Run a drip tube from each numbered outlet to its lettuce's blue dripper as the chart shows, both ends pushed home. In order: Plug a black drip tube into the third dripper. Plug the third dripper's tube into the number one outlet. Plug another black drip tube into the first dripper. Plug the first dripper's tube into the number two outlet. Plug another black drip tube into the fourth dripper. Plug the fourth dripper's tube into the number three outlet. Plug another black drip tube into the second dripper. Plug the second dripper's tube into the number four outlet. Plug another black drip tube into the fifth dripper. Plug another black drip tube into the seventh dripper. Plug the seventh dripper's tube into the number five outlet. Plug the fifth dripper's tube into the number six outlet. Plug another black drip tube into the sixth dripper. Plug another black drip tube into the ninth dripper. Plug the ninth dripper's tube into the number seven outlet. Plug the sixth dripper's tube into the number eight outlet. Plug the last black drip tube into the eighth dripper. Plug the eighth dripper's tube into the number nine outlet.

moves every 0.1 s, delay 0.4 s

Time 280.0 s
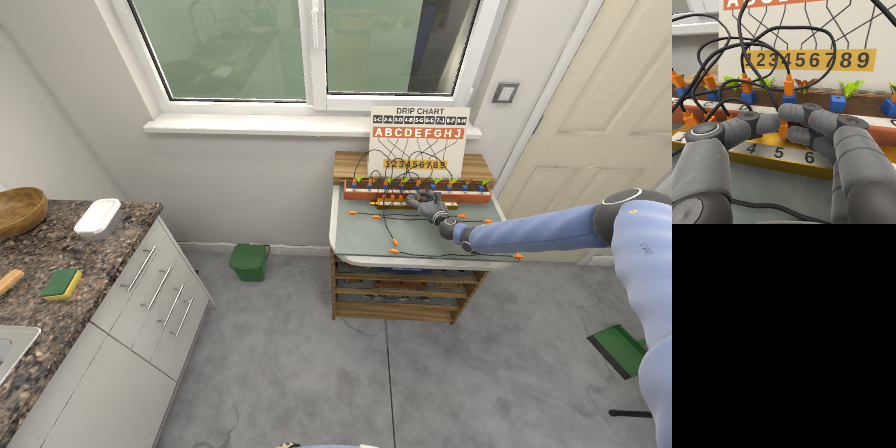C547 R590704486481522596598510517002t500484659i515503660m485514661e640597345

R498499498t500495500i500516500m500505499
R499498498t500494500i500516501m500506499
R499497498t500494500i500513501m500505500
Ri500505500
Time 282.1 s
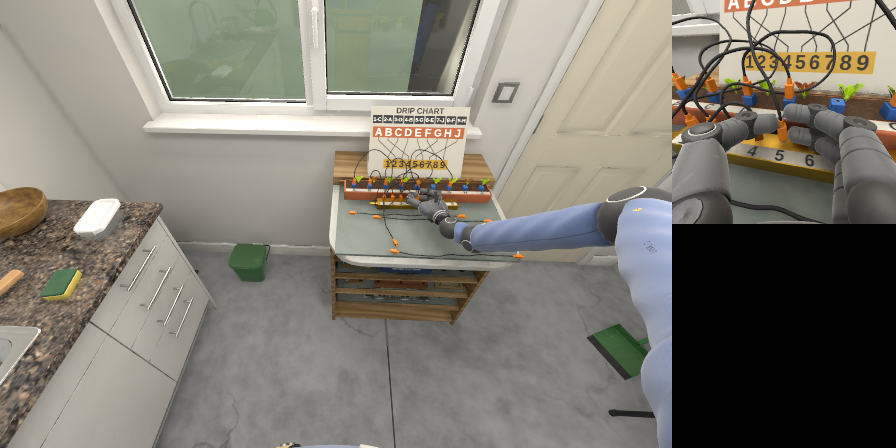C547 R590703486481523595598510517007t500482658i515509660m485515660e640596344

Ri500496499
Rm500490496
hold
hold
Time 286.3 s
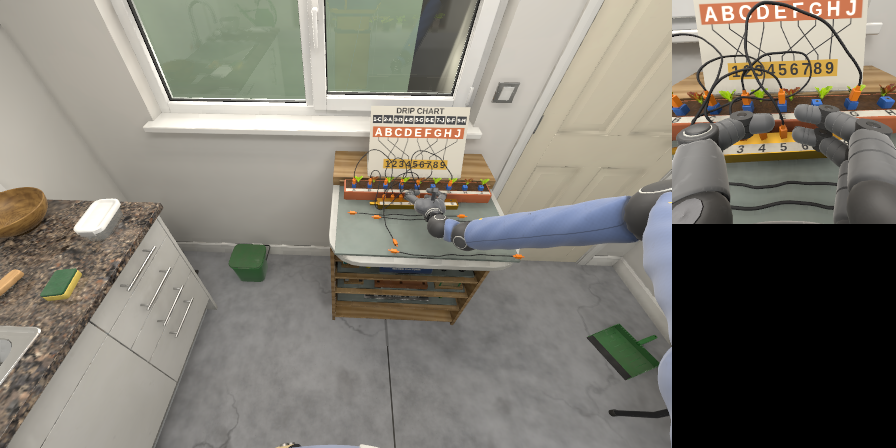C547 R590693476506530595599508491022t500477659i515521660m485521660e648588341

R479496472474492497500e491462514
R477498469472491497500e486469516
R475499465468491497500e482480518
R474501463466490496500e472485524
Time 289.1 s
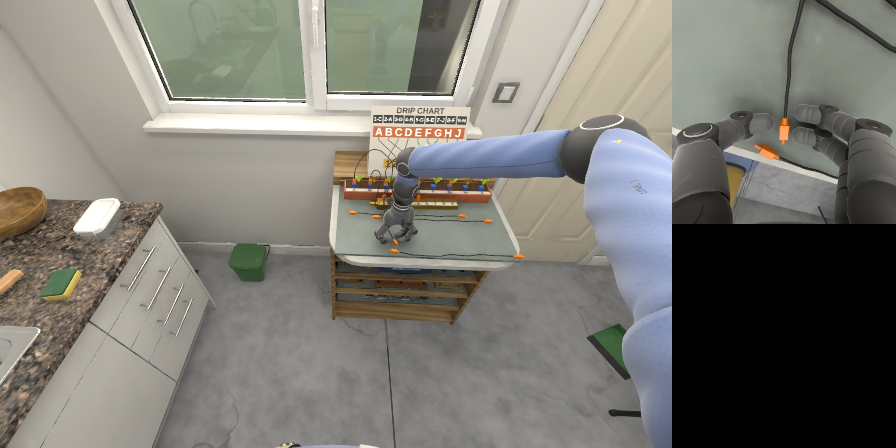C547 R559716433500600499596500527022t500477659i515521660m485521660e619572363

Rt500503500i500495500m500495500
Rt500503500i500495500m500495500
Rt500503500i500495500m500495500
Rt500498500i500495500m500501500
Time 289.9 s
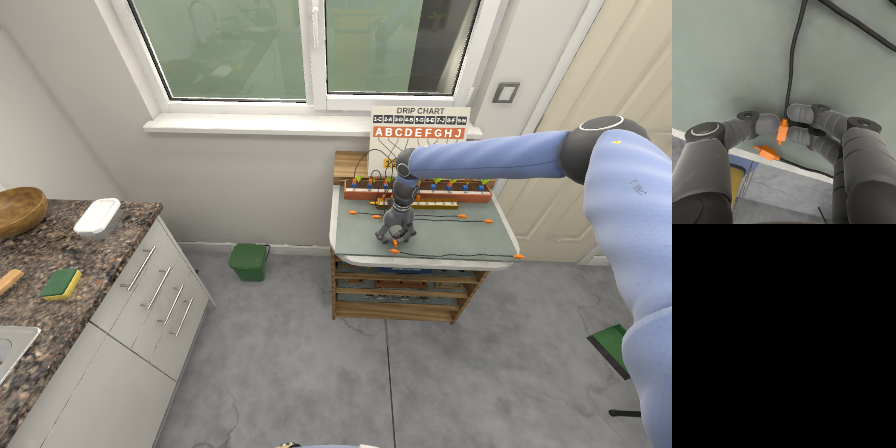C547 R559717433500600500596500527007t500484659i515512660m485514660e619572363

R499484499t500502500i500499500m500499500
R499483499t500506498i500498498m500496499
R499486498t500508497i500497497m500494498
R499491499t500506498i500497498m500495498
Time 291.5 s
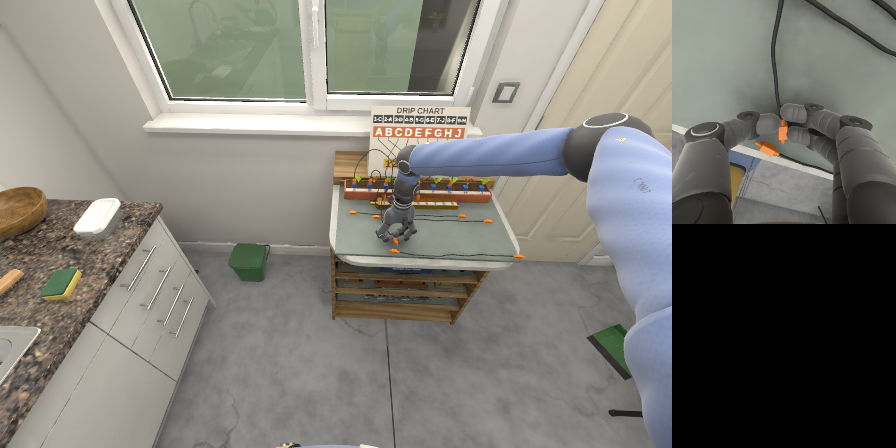C547 R559715433500600499596500527003t500484659i515505660m485514661e620571363

R498499499t500504497i500502498m500497498
Rt500498499i500511500m500503500
Rt500494500i500515501m500506500
Rt500494500i500513501m500506500
Ri500507500m500504500
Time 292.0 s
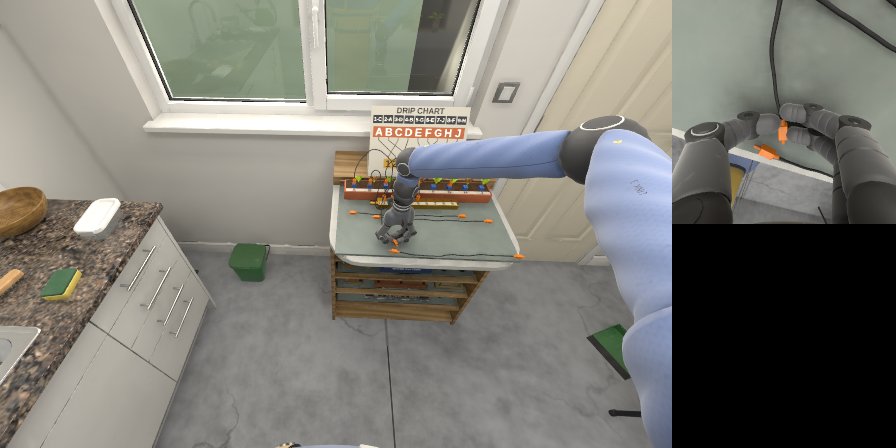C547 R559716433500600500596500527002t500484659i515504660m485514660e619572363

Ri500502500
hold
Rt500506500i500496500m500496500
R499500498i500495500m500495500
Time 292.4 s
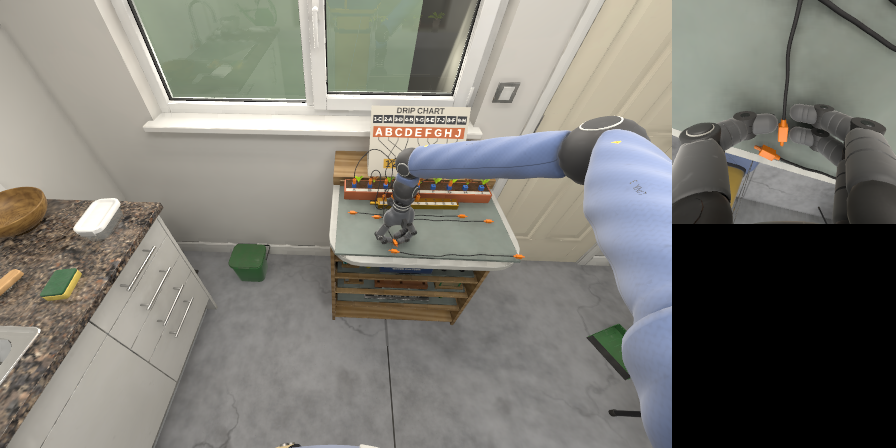C547 R559717433500600500596500527016t500480658i515518660m485519660e619572363

R499501498i500495500m500495500
Rt500503500i500495500m500495500
R499501499i500495500m500495500
Rt500498500i500495500m500500501
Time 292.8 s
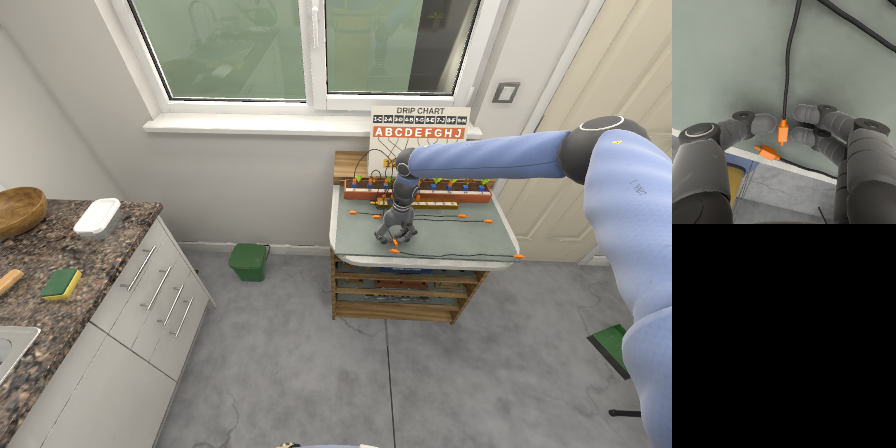C547 R559717433500600500596500527015t500481658i515518660m485519660e619572363

Ri500495500m500501500
Ri500495500
R499500498i500495500
R499498498
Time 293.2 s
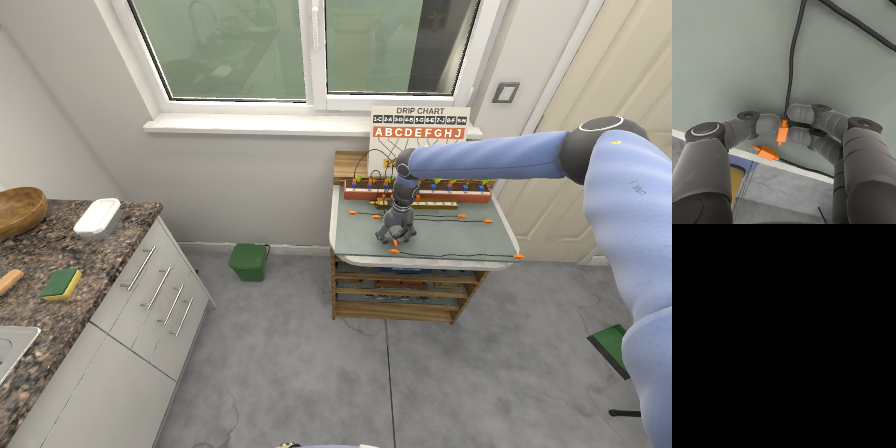C547 R559717433500600500596500527007t500484658i515513660m485514660e619573363

R499495498i500495501
R498489499i500495500
R499484499t500504499i500499499m500498499
R499483498t500506498i500498498m500496499
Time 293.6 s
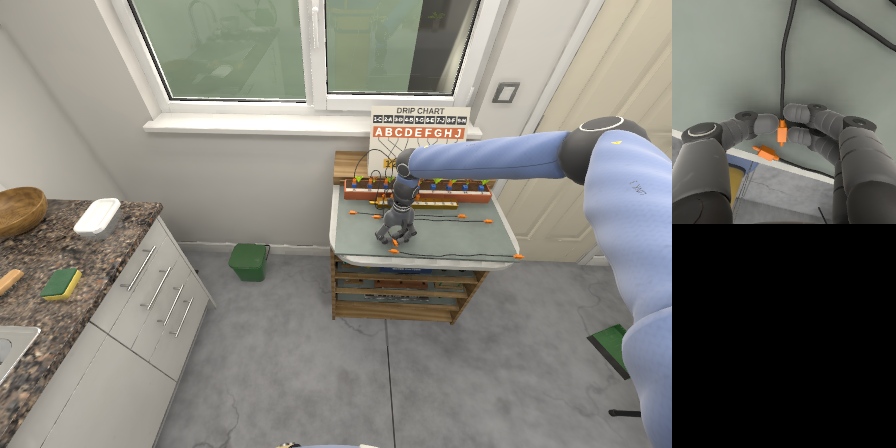C547 R559717433500600500596500527007t500482658i515508660m485515659e619573363

R500486498
R499491499
Rt500505498m500495498
Ri500497498
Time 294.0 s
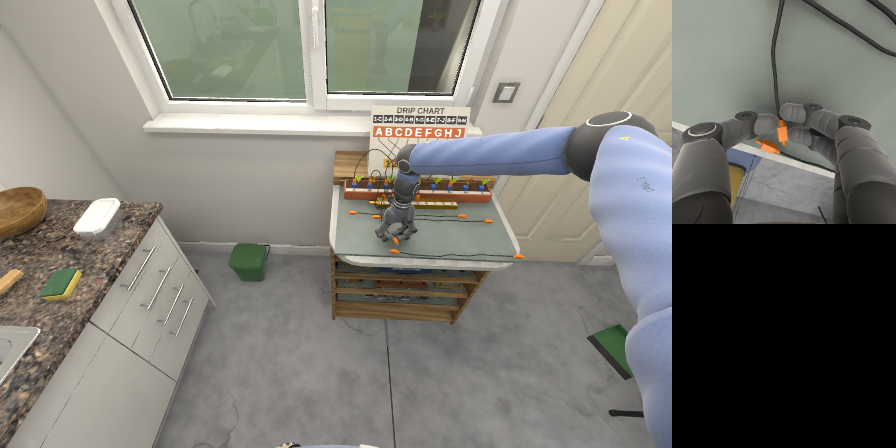C547 R559712432500600500596500527004t500483658i515505660m485515660e620570362

hold
R500498499t500505498m500494498
R502495502503500500500i500496498
R506491506508501502500
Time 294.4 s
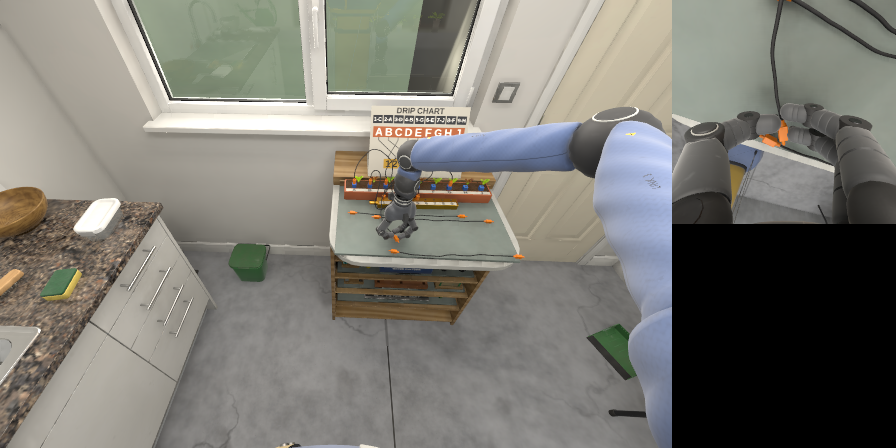C547 R559710432500600500596500527003t500485658i515505660m485515660e621568362

R512485511514501504500t500506497e532493484
R518481516520502505500i500496498m500493497
R522479522526503507500t500507496i500495497m500492496
R525479525530503509500t500508496i500494497
R526481526531503509500t500509495i500494496m500491496
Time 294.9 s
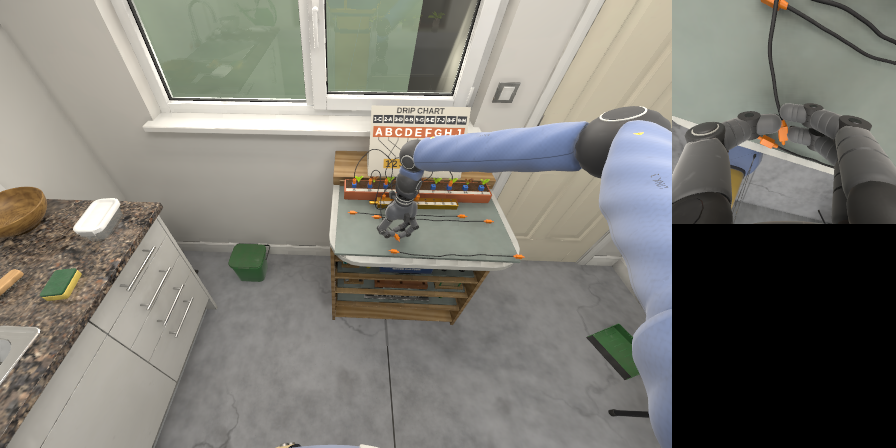C547 R560708434499600505596500526002t500485658i515504660m485515661e625567360

R526484525531503509500t500510495i500494496
R524488524530503508500
R523491523528503508500m500490496
R521493521526503508500i500493496e515529478
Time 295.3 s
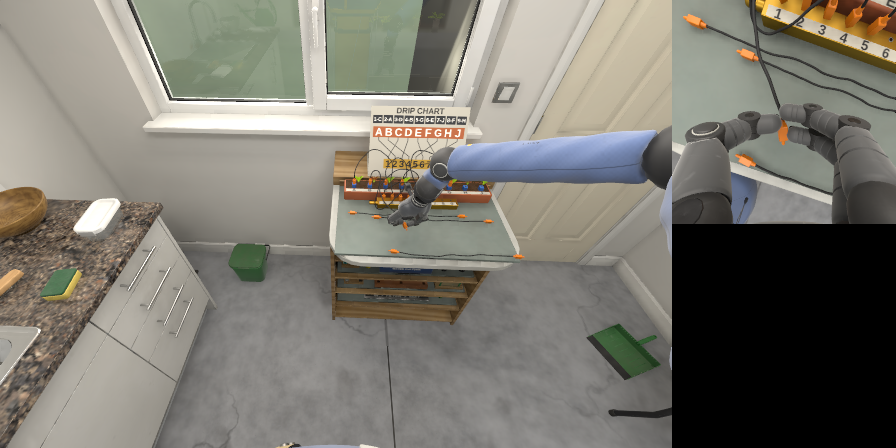C547 R569700444491592539597500523001t500486658i515504659m485515660e646566347

R520495520525503507500m500490495
R518497519524503506500e494523500
R520501522522502506500e482518514
R521502529521502505500e475524518
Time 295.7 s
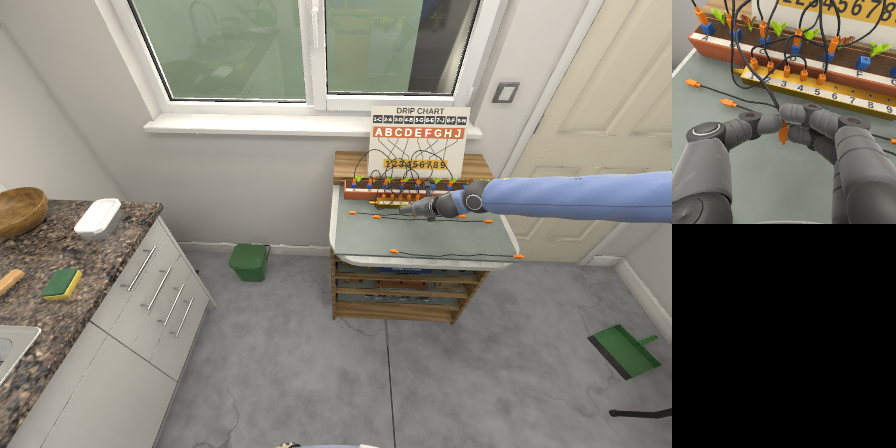C547 R578695457484568572598503519000t500486658i515504659m485515661e661574332

R520505533517502504500e473532517
R518507535511501502500e474531515
R515507533506500501500e476525513
R511507528
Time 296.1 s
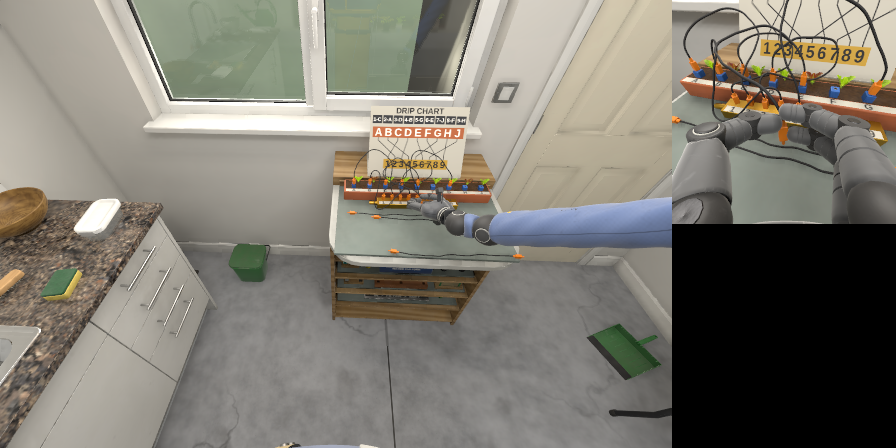C547 R587693467482540590598506517000t500486658i515503659m485515661e660582332

R507506520501501500500
R503505511
R501502505
hold
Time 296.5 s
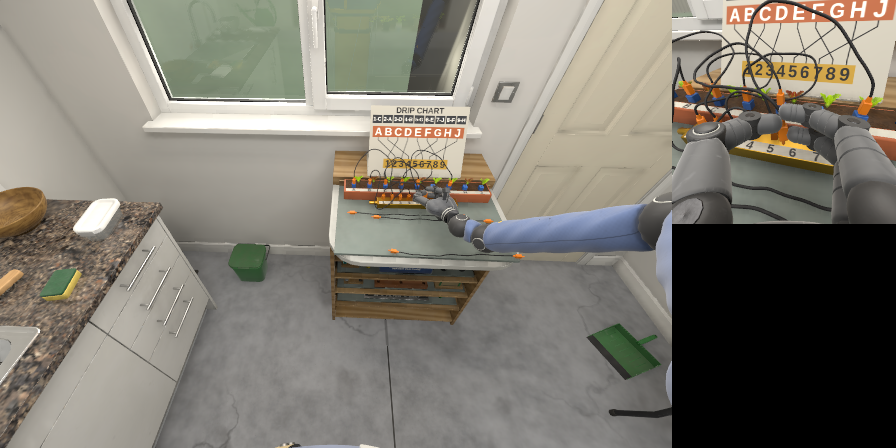C547 R595696482482524595598507517000t500486658i515503659m485515661e650592337

hold
R499498499
hold
R499499499t500512493i500492495m500488494
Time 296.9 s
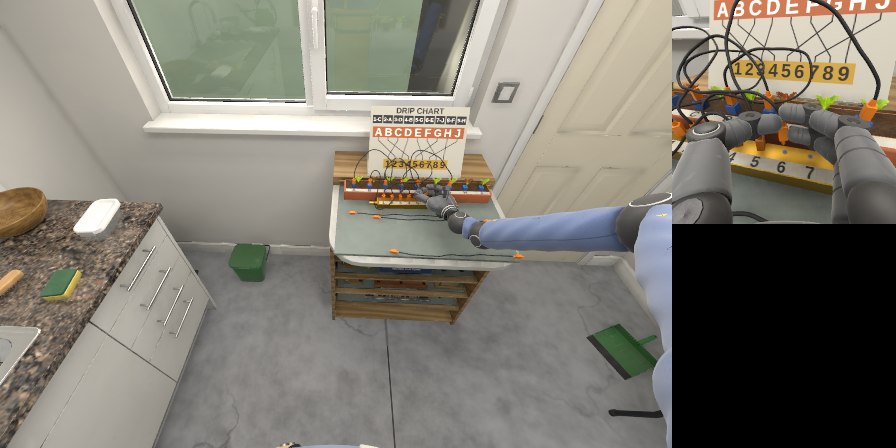C547 R598699488482523596598507517000t500486658i515503659m485515661e646596340

R501503496500502501500t500515490i500489493m500485492
R502506494500504502500t500516490i500488493
R501507496500504502500m500485492
R499506500
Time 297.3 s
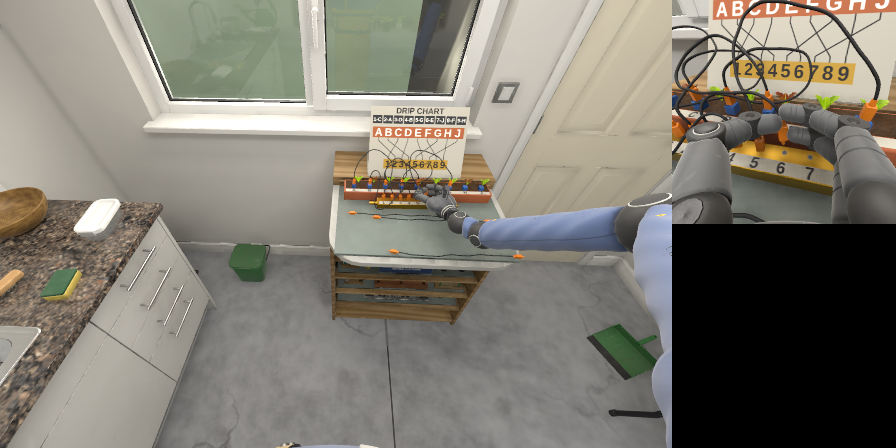C547 R598699488482523596598507516000t500486658i515503659m485515661e646596340

R499504500
R498502499t500516490m500484492
R499501499
R499501499
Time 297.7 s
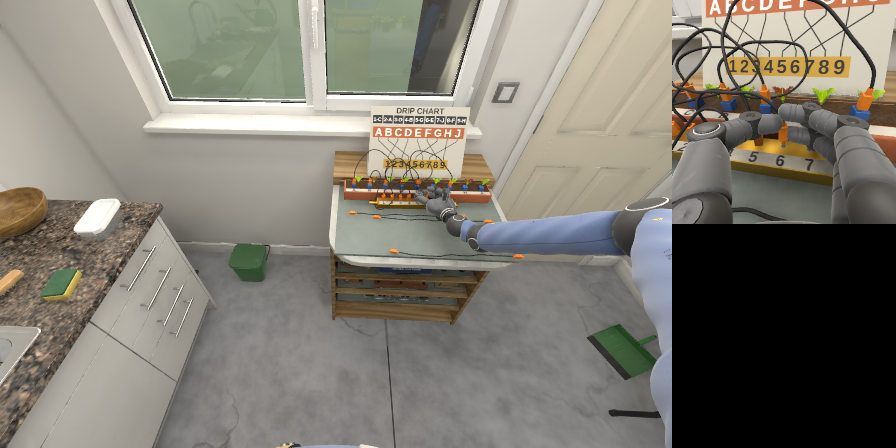C547 R599702487486523596599510512000t500487658i515503659m485514660e645598339

hold
hold
Rt500515491i500489493m500486493
R499500498t500512493i500492495m500488494
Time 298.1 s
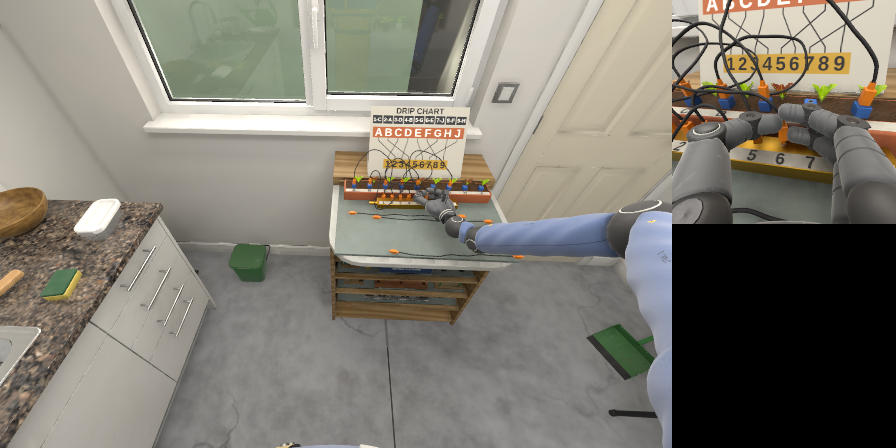C547 R599703488486523596599510512000t500487658i515503659m485514660e645600340

R500500496t500510494i500493496m500490495
R500501495t500509496i500494497m500491496
R500501494t500508496i500495497
R500501494t500507496i500496497m500492496
hold
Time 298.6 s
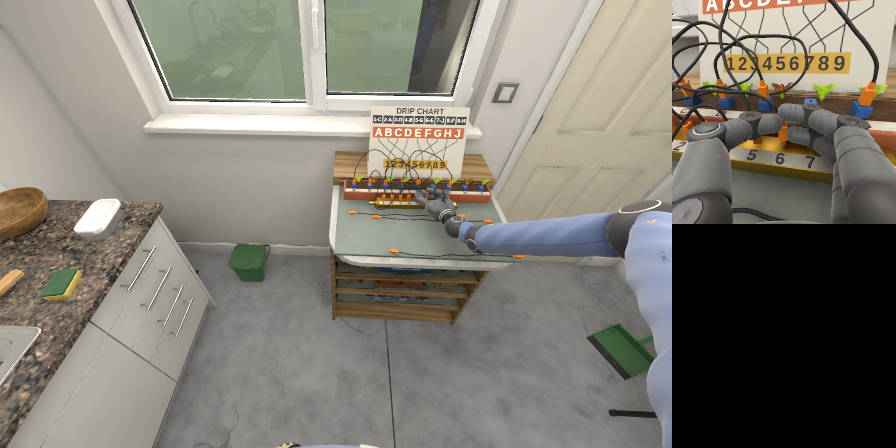C547 R599703488486523596599510512000t500487658i515503659m485514661e645600340

Rt500507496i500496498m500492496
hold
Rm500493496
R499501497500500500500t500506496i500496498
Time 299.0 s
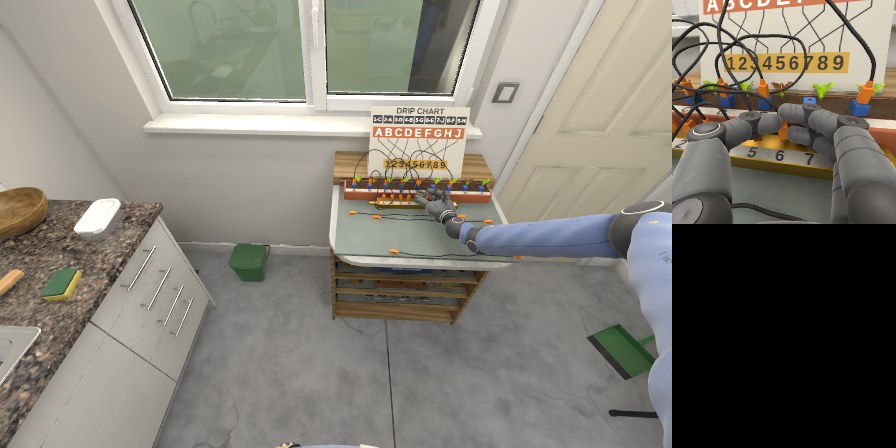C547 R599703486486522596599510512000t500486659i515503660m485514661e645600339

R499501497501500500500t500512493i500492495m500488494
R499500497502500500500t500519487i500486490m500482489
R499501497t500523484i500484488m500479487
R499504497i500484489
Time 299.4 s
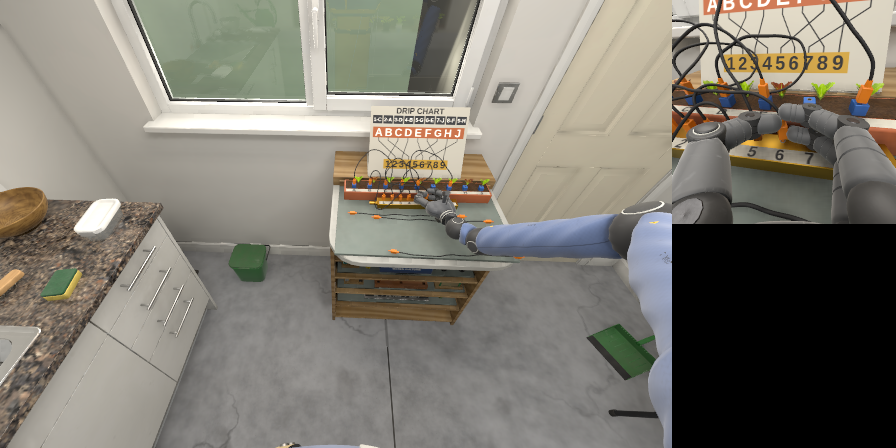C547 R599703486486522596599510512000t500486659i515503660m485514662e645600339

R499508497
R499511497
R499513496
R499516496
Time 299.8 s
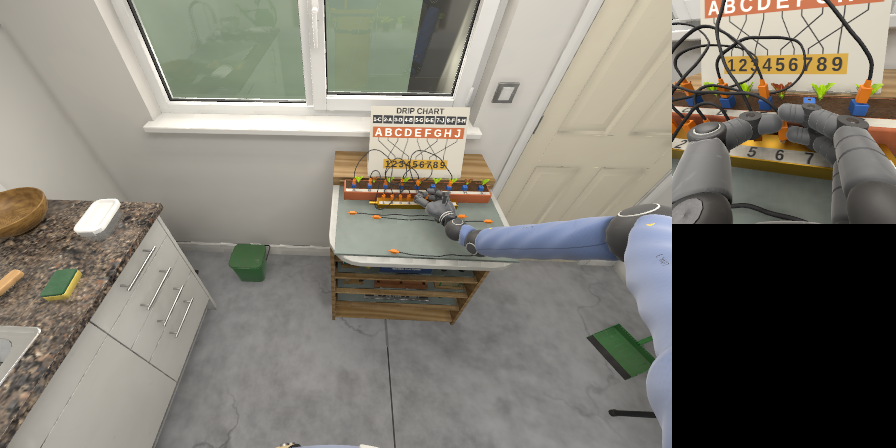C547 R599703486486520597599510512000t500487659i515502659m485514661e645601339

R499514497
hold
R500509497
R500502497
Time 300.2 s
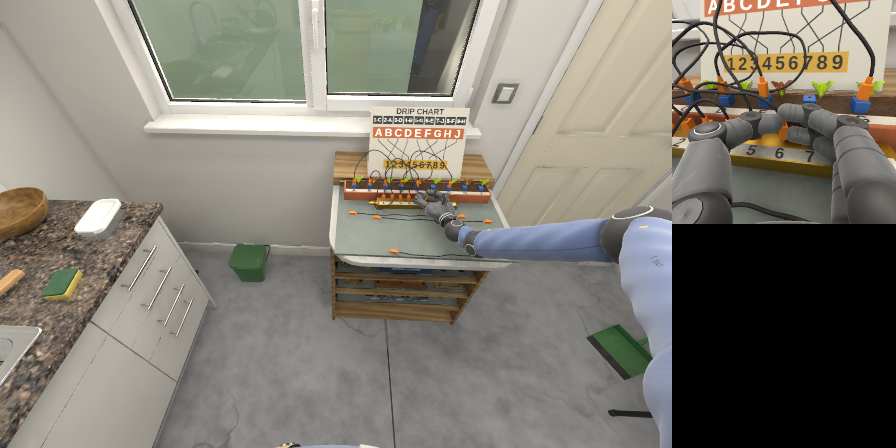C547 R599705487486520597599511512000t500487659i515502659m485514661e643603340

R500500497
hold
R499500498
hold
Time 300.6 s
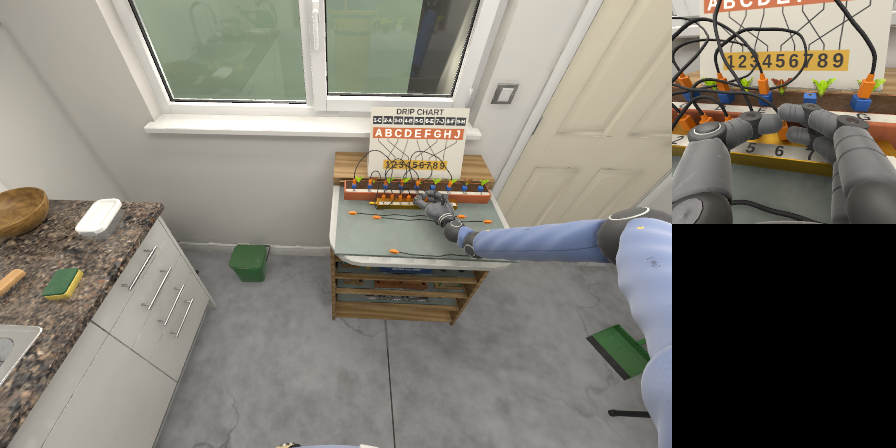C547 R599705488487520597599510512000t500487659i515502659m485514661e643604341

R499497498500500500500
hold
hold
hold
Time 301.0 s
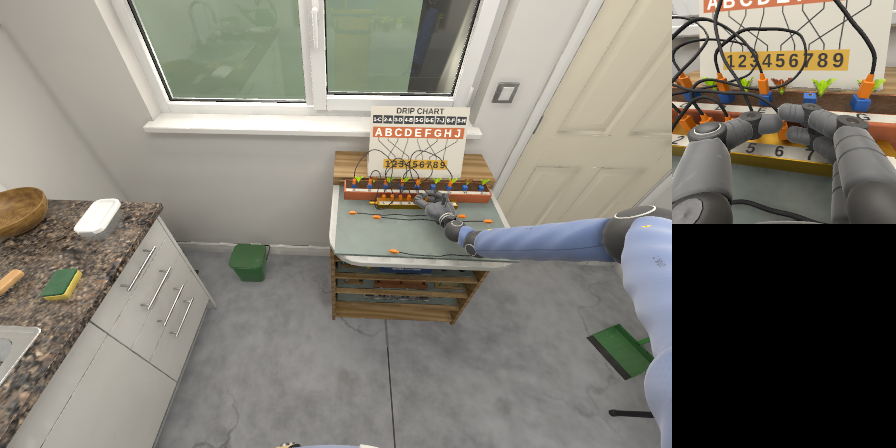C547 R599705486486521597599510512000t500487659i515502659m485514661e644602339

hold
Rt500520486i500486490m500481489
Rt500510492i500497495m500490493
Rt500496499i500512500m500502498
Rt500490501i500518501m500507499
Rt500490501i500518502m500508500
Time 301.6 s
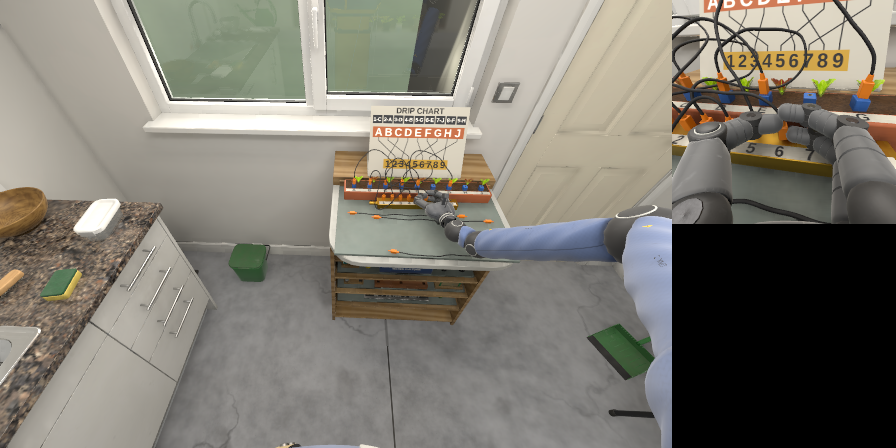C547 R599705486486521597599509512000t500487659i515502659m485514661e644602338

Ri500511501m500507500
Rt500498500i500504501
Rm500503500
Rt500501500i500499501
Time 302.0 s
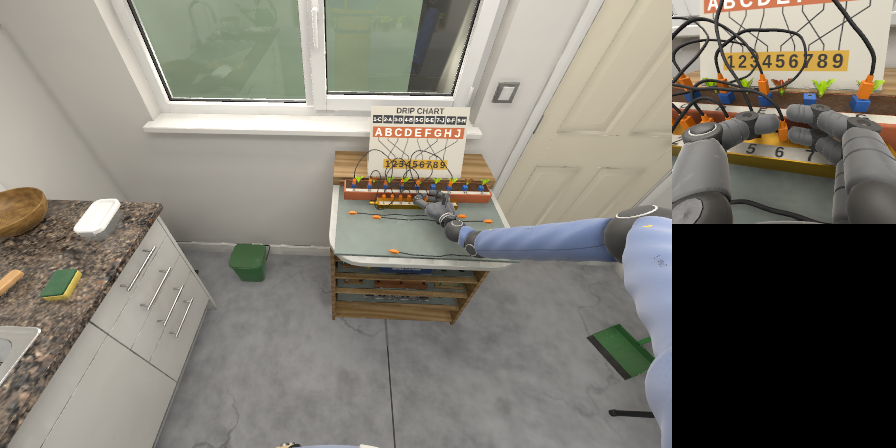C547 R599705486486521597599510512013t500481659i515515659m485518659e644602338

R499498496500502500500i500499500m500501501
R500495492500505500500
R499489487500508500500m500500501
R499480485499512501500m500498500
R501473483497515502500
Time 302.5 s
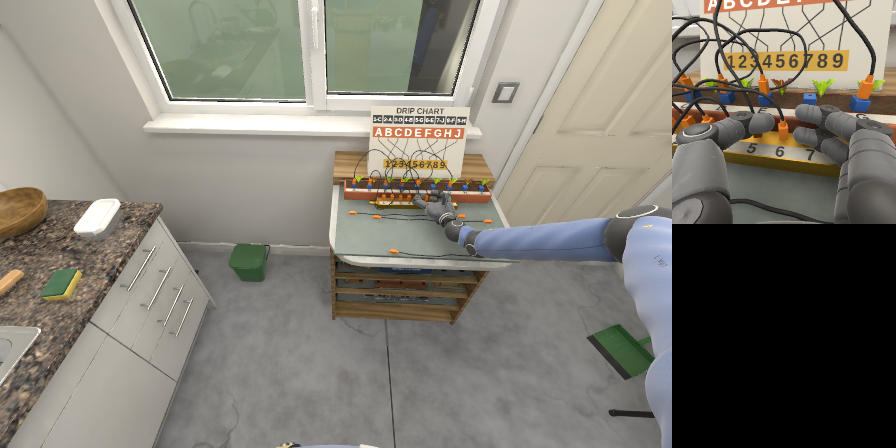C547 R599705486486521597599510512023t500477659i515522660m485523660e644602339

R504472482493515504500
R508473481487512509500m500499500e526470488
R513477482483507513500e529458487
R516484483480503515500e527453487
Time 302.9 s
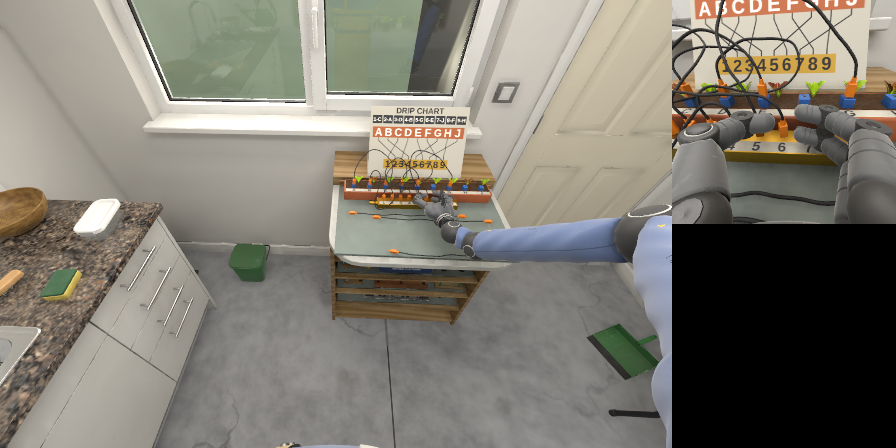C547 R599701481498522598599510500022t500478659i515521660m485523661e648599337

R517491484478501516500e521458489
R518493484476501517500e517468489
R520494483473503518500
R521495482471507520500
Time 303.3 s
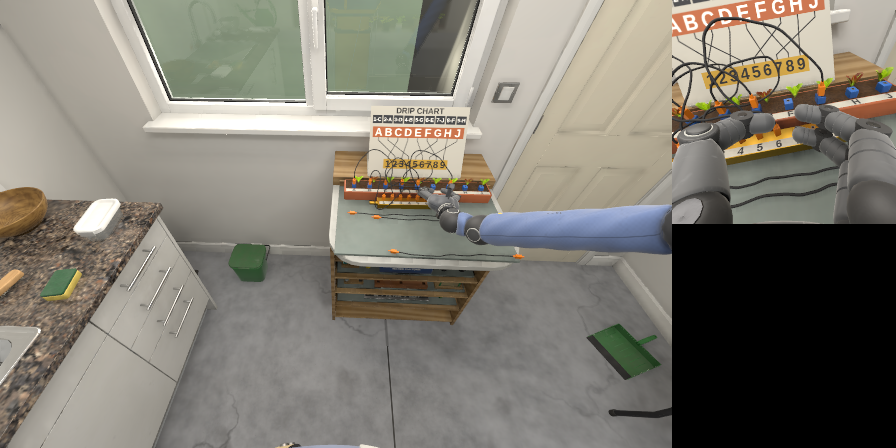C547 R603691474511538592596520480021t500478659i515521660m485522660e659586331

R522496481468513520500
R524496480465520518500
R523496479464525514500e471486534
R522497479465529509500e459486545
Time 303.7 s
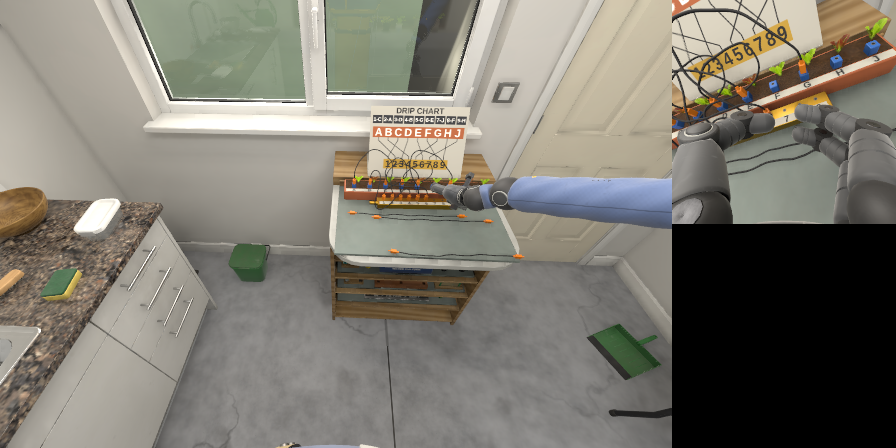C547 R611689467500566575588535469021t500478659i515521660m485521660e667572326

R521497480468533505500e454494545
R520496480474537502500e458502539
R520498479481540501500
R519498480489543500500
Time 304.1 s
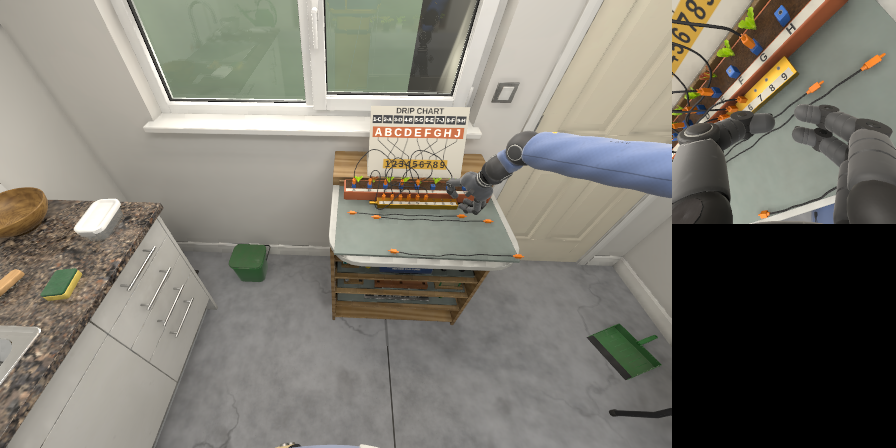C547 R621689458494592538565533431021t500478659i515521660m485521660e663566331

R518500480494545500500
R517499481497545500500
R517500481498545500500
R516500483499546500500
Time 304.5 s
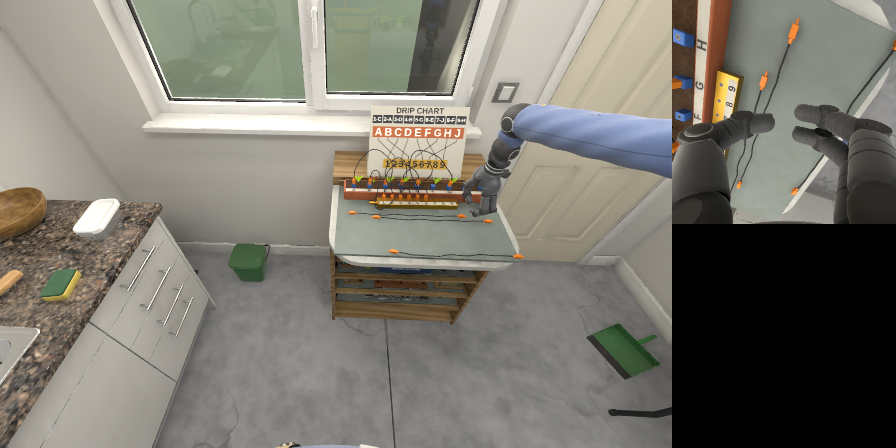C547 R631688448498600505518505402021t500478659i515521660m485521660e651564343

R516500482499546500500e511510488
R516499482500545500500e512509488
R517499482500546500500e512511486
R516500482499546501500e510511486
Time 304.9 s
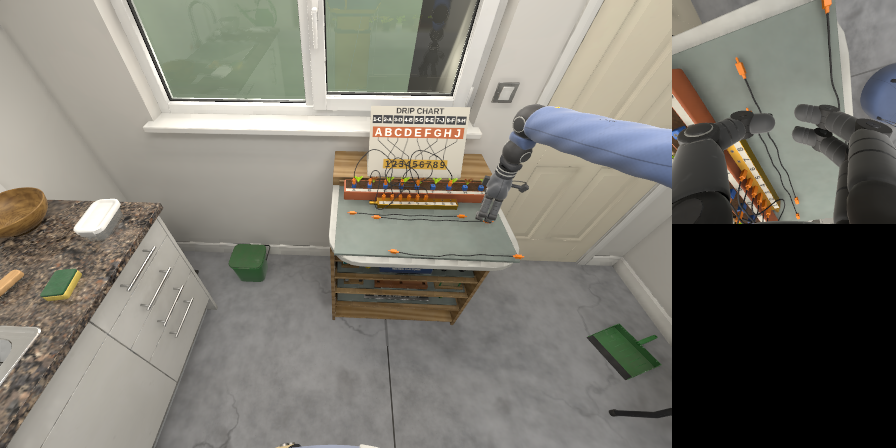C547 R638689441499600500452500412021t500478659i515521660m485521660e656569338

R517500482499545501500e510508486
R516501482500545501500
R516500483500546500500
R517500482499546500500
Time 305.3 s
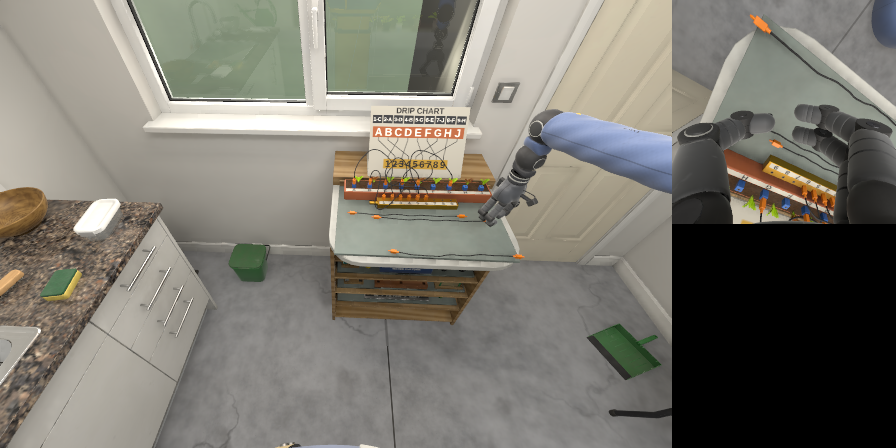C547 R646689434500600501407500462021t500478659i515521660m485521660e663572330

R516500482499545501500
R516501482500545501500
R517501482500546500500
R517501482499546500500e507505488
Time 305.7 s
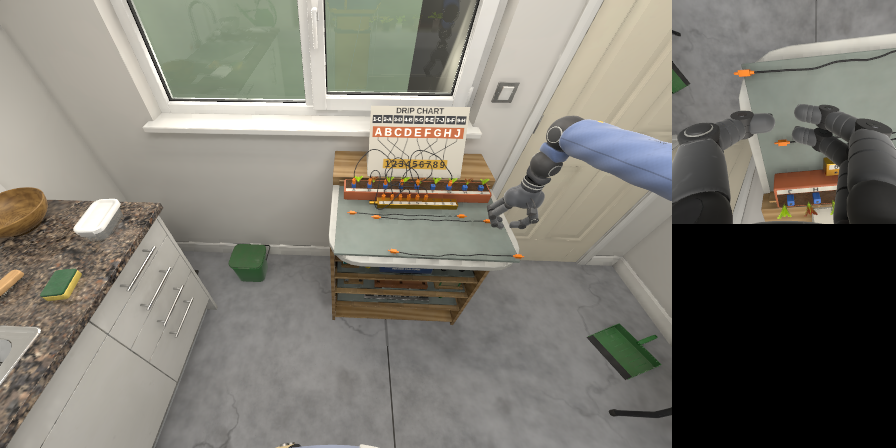C547 R653690427500600501405499530021t500478659i515521660m485521660e669575322

R515501484499542501500e506497492
R513501486500537501500e506496493
R510500488500529500500e504500494
R506500491500519500500e502503496
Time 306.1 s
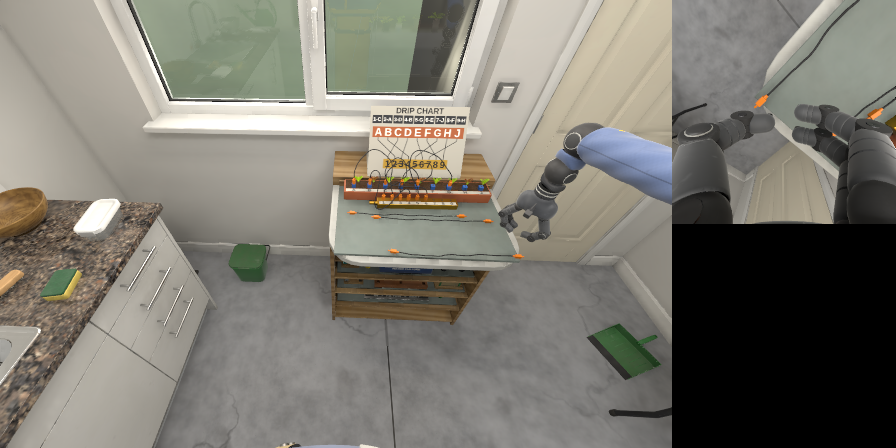C547 R661691419500600501445499583021t500478659i515521660m485521660e674579314

R502499495500510500500
R500498498500504500500
hold
hold
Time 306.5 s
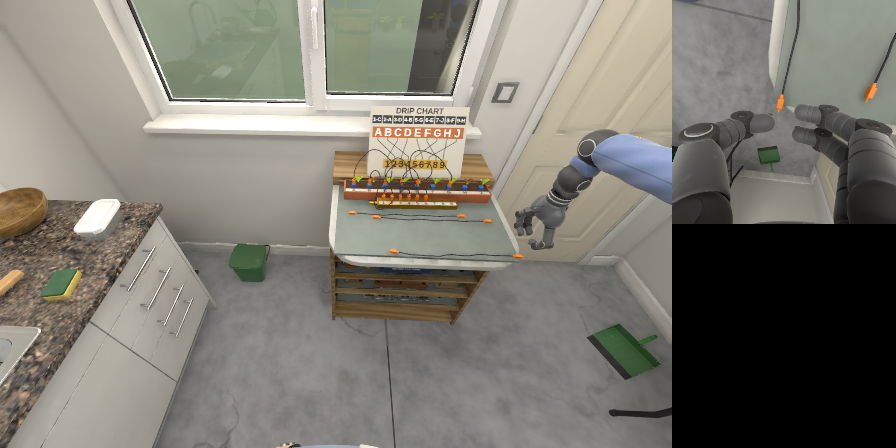C547 R667692414499600500497500600021t500478659i515521660m485521660e678577309

R498500499
R497508499
R495518499500501500500
R493530499500502499500
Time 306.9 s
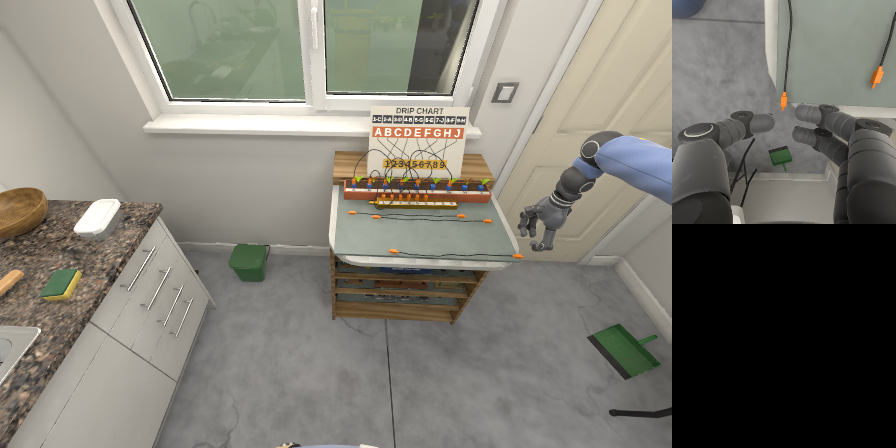C547 R668692413499600500506500600021t500478659i515521660m485521660e678577308

R492538500500502499500
R493537499
R496530499
R497519499
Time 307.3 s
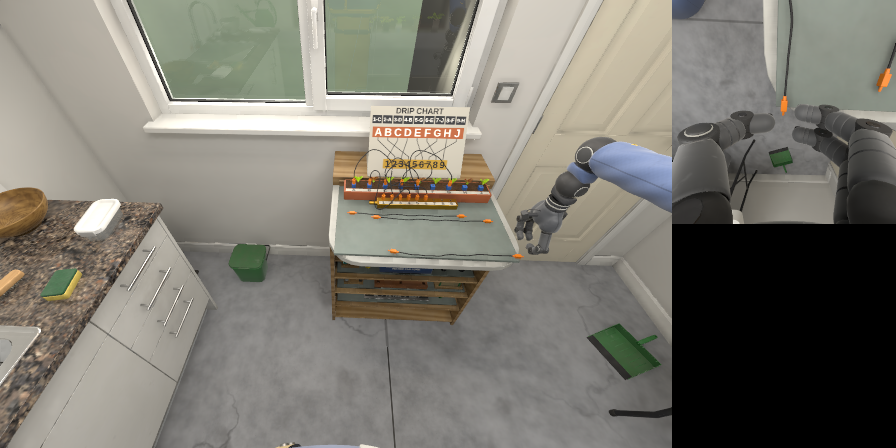C547 R667698413499600500507500600021t500478659i515521660m485521660e678579309

R498510498
R499503498
hold
hold
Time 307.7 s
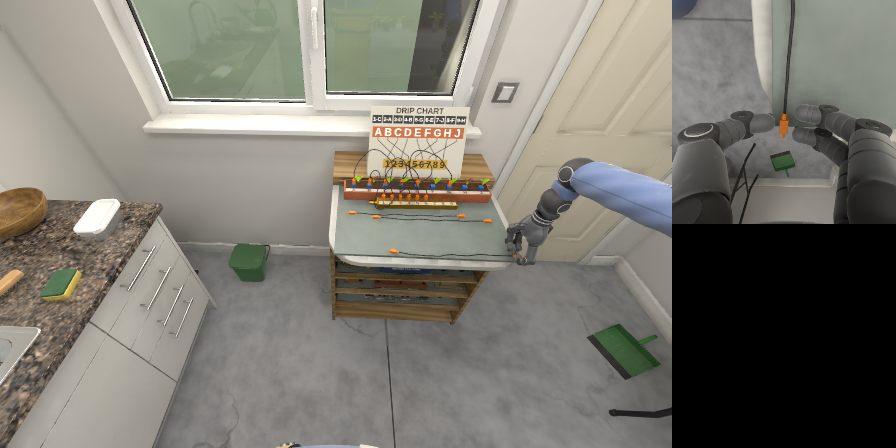C547 R665714413500600500509500600021t500478659i515521660m485521660e674587312

hold
R500500499t500505500i500495500m500495500
R500502499
R499502499i500495500m500495500e495502508
Rt500503500i500495500m500495500
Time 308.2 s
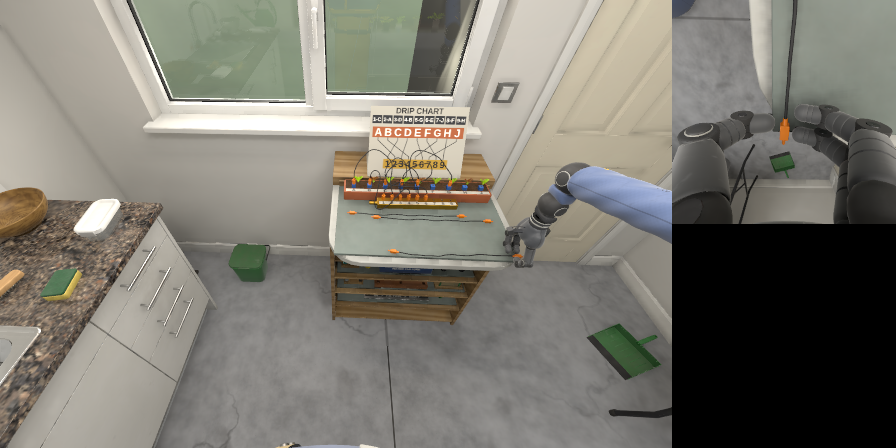C547 R665716413500600500508500600021t500478659i515521660m485521660e673589312

Rt500503500i500495500m500495500
Rt500504500i500495500m500495500
Rt500499500i500495500m500498500
Ri500495500m500500499
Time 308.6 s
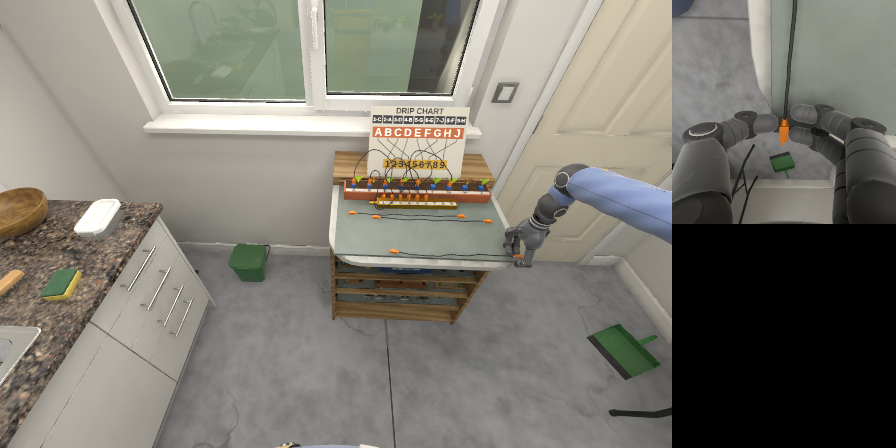C547 R665717413500600500508500600012t500482659i515516660m485517660e673589313

R499497499i500494500
R499494498m500501500
R499488498i500494499
R499483499t500504499i500498499m500498500
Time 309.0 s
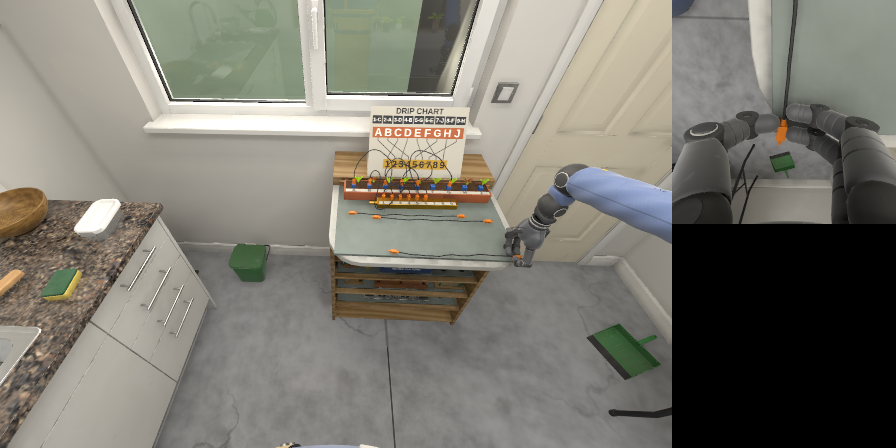C547 R665717413500600500508500600007t500483659i515511660m485513660e673588313

R499482499t500506497i500498497m500496498
R498486499t500507497i500498498m500495498
R498491499i500497498
hold
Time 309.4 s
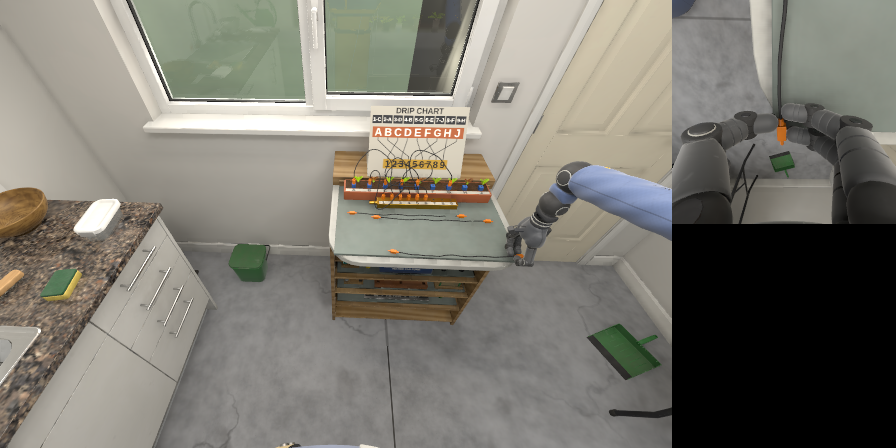C547 R665714413500600500509500600006t500481659i515505660m485514660e674587312

hold
Rm500495498
R499498500500501500500t500505498
R499497504502503502500i500496498m500494497
